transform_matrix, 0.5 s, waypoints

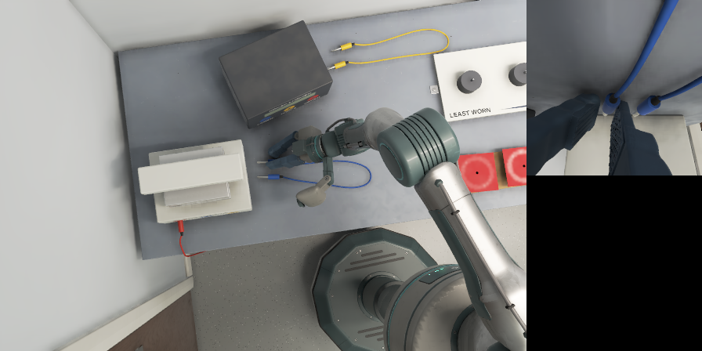R 517 338 920, 0 78 -62, -95 19 23, 17. Base. Camera 336 393 2311, 11 -2 -99, -21 -98 -1
matrix: -0.303 -0.953 0.005 0.517 -0.592 0.192 0.783 0.338 -0.747 0.235 -0.622 0.920; gripper: 0.017
base: 0.000 0.000 0.000

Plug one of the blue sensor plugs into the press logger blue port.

matrix: -0.318 -0.948 -0.008 0.516 -0.596 0.194 0.779 0.338 -0.737 0.252 -0.627 0.916; gripper: 0.000
